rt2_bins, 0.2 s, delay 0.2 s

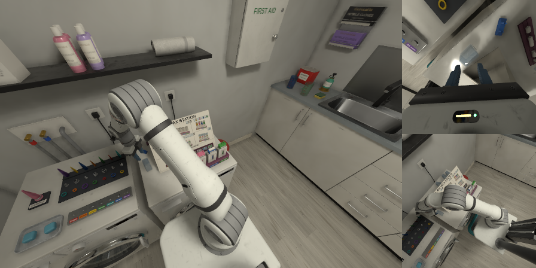R 574 216 138, -1 -11 -99, 84 -54 5, 40. Base. Camera -4 113 787, 62 -32 -71, -46 -89 0

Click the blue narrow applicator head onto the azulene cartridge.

0 162 132 109 130 126 114 162 128 128 128
